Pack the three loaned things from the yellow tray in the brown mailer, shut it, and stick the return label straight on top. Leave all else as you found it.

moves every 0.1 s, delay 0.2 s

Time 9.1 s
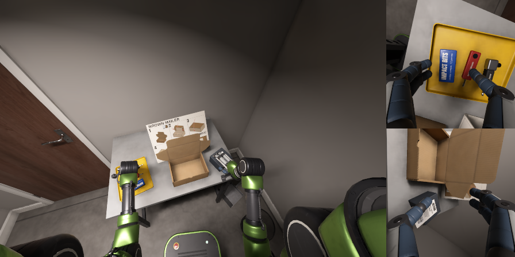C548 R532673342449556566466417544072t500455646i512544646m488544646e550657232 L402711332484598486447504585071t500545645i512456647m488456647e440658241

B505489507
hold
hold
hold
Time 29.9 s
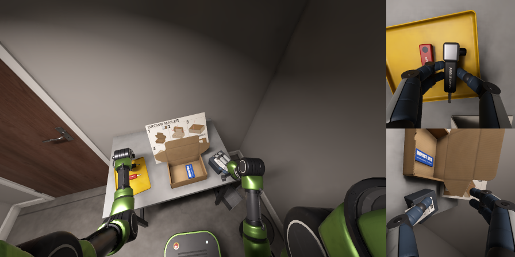C548 R533673342449556566466417544072t500455646i512544646m488544646e551657232 L390719359481598490482506598018t500518644i512482646m488484645e432653265

L501498498500501500500
L507496495500504500500
L515494491501508500500
L530490483501515500500
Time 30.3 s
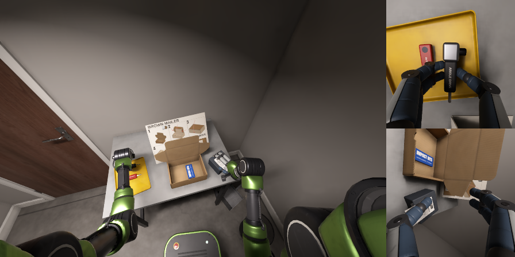C548 R533673342449556566466417544072t500455646i512544646m488544646e551657231 L391718358481598490484506598018t500518644i512482646m488484646e432654265

L543486476502522500500
L554482471502528499500
L560480469502531499500
L563480471502533499500
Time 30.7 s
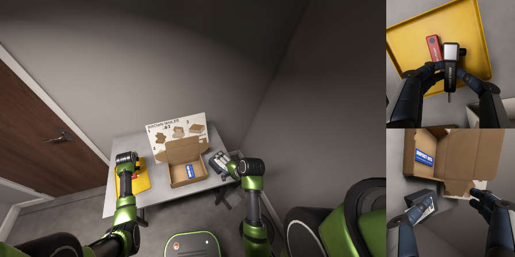C548 R533673341449556566466417544072t500455646i512544646m488544646e551657231 L404714352479598497507504600018t500518644i512482646m488484646e438657252

L565481474501534500500
L567482480501535500500
L568482486501535500500
L569484493500535500500
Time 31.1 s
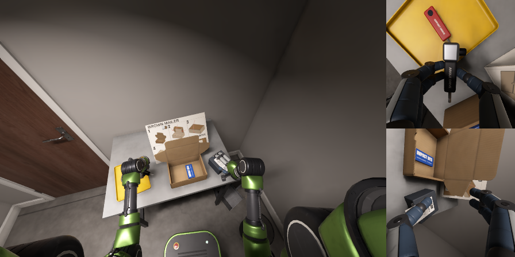C548 R533673342449556566466417544072t500455646i512544646m488544646e551657232 L423709344479598506541503591018t500518644i512482646m488484646e441658241

L570487500500535500500
L570492507499535501500
L570496512499535501500
L566502517498534501500
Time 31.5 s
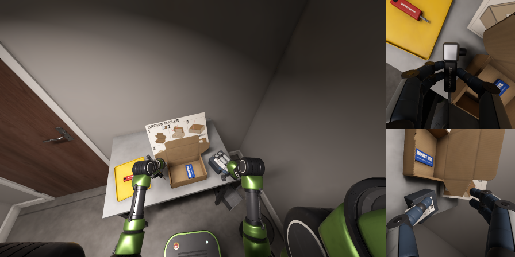C548 R533673342449556566466417544072t500455646i512544646m488544646e551657232 L450703343483597516578503562018t500518644i512482646m488484646e442658237

L560505519498531501500
L546506517498525500500
L532504512499517500500
L517502506499509500500
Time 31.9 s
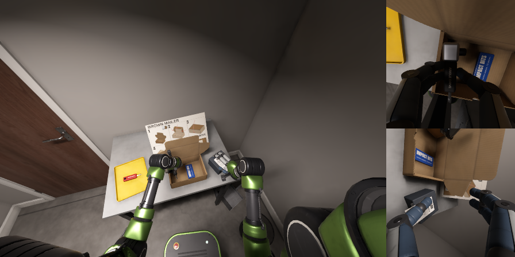C548 R533673342449556566466417544072t500455646i512544646m488544646e550657232 L469704348487597519595506532018t500518644i512482646m488484646e443658246

hold
hold
hold
L499499499500500499500
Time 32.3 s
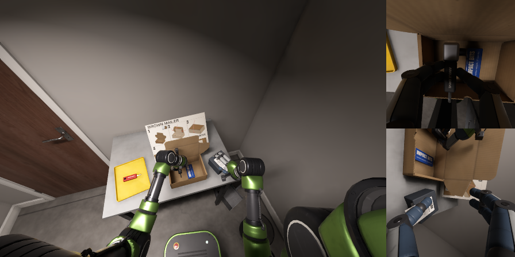C548 R533673342449556566466417544072t500455646i512544646m488544646e550657232 L476705350489598519598507520018t500518644i512482646m488484646e445657252

hold
L500499499
L500500499
L500506499t500487495i500513495m500512495
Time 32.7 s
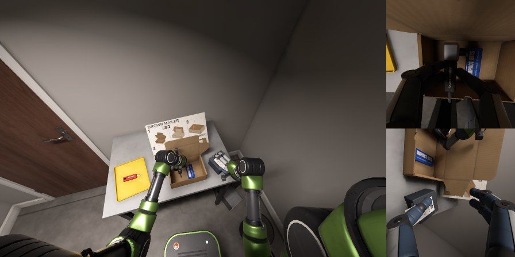C548 R533673342449556566466417544072t500455646i512544646m488544646e550657232 L476705350490598519598506520018t500518644i512482646m488484646e445657252

L500514500
L501527500
L501538501
L501544500
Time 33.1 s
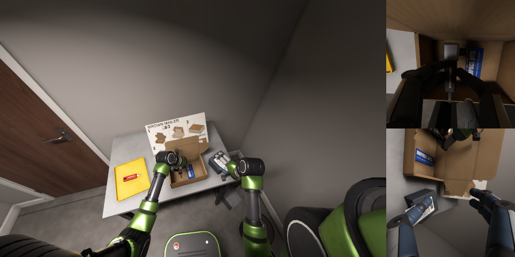C548 R533673342449556566466417544072t500455646i512544646m488544646e550657232 L476709351490598519598506520018t500518644i512482646m488484646e445657252

L500543500501501500500
L500534499
L500524499t500490497i500510497m500508497
L500513499t500497499i500503499m500503499
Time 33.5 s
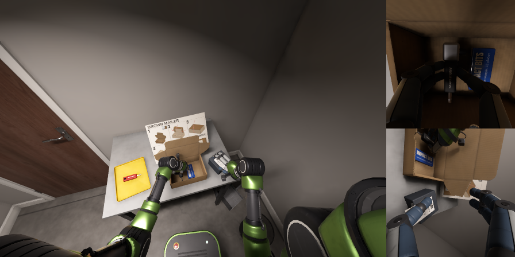C548 R533673342449556566466417544072t500455646i512544646m488544646e550657232 L476725351490598519598506520018t500518644i512482646m488484646e445657253

L500506499t500501500i500499500m500499500
Lt500502500i500498500m500498500
Lt500503500i500497500m500497500
Lt500504500i500496500m500496500
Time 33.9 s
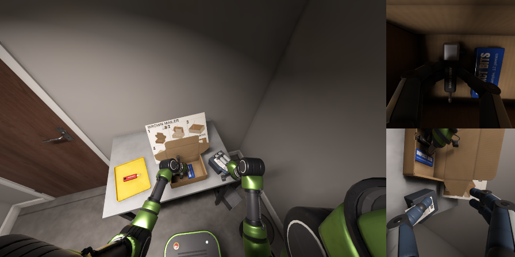C548 R533673342449556566466417544072t500455646i512544646m488544646e550657232 L476729351490598520598506520020t500519644i512481646m488483646e445657254

Lt500504500m500496500
Lt500504500m500496500
hold
L499496498t500504501m500497501
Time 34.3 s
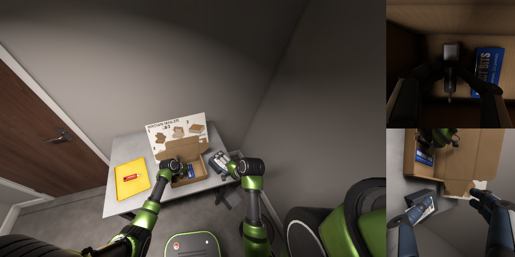C548 R533673342449556566466417544072t500455646i512544646m488544646e550657232 L476729351490598520598506520027t500522644i512477646m488479645e445657254

L500489498
L500474499t500501501
L499461499500499500500t500504500i500495500m500495500
L491451495500494501500t500510500i500489500m500489500
